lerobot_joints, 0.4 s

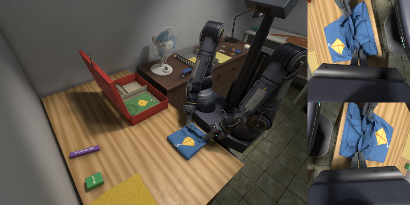R joints -71 25 -54 152 -54 -18 -40, 298 -65 38, 40 39 -83, 79 32 53, 3. L joints -75 25 -56 153 -53 -19 -40, 291 65 37, 40 -38 -83, -79 31 -52, 4. Torso joints 421. Base. Camera 887 339 802, -46 -59 -66, -80 60 2
{"right_j1.pos": -71.3, "right_j2.pos": 24.5, "right_j3.pos": -54.4, "right_j4.pos": 151.6, "right_j5.pos": -53.7, "right_j6.pos": -18.4, "right_j7.pos": -40.3, "right_grip.pos": 3, "left_j1.pos": -74.5, "left_j2.pos": 25.1, "left_j3.pos": -56.5, "left_j4.pos": 152.6, "left_j5.pos": -52.7, "left_j6.pos": -18.6, "left_j7.pos": -39.7, "left_grip.pos": 4, "t1.pos": 421.1, "forward.pos": 0.0, "left.pos": 0.0, "turn_left.pos": 0.0}

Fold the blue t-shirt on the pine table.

{"right_j1.pos": -66.1, "right_j2.pos": 21.0, "right_j3.pos": -47.4, "right_j4.pos": 150.4, "right_j5.pos": -58.6, "right_j6.pos": -11.8, "right_j7.pos": -35.9, "right_grip.pos": 17, "left_j1.pos": -69.8, "left_j2.pos": 21.3, "left_j3.pos": -50.8, "left_j4.pos": 151.7, "left_j5.pos": -58.8, "left_j6.pos": -12.8, "left_j7.pos": -34.5, "left_grip.pos": 8, "t1.pos": 421.1, "forward.pos": 0.0, "left.pos": -0.1, "turn_left.pos": 0.0}
